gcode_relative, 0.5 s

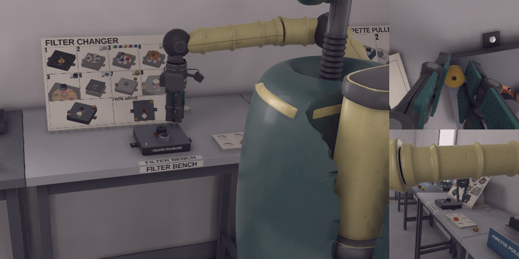R 699 -37 67, 0 0 -100, -75 66 0, 21. Base. Camera -640 757 717, 76 -50 -41, -53 -85 4

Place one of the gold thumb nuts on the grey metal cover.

G91 G1 X0.3 Y0.1 Z-2.6 A0.0 B0.0 C0.0 S15.6
